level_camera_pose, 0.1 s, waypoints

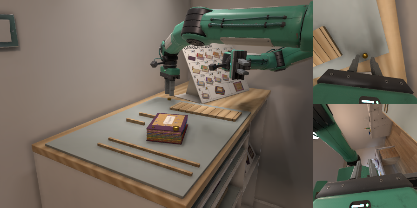R 314 131 865, -4 0 -100, 0 100 0, 22. L 63 289 1148, 0 100 0, -43 0 90, 34. Base. Camera 335, 0 29 96, 100 0 0
R578533466496500400500600500022 L516572537500600500457500590034 B500500500

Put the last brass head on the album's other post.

L516577537500600500457500590034
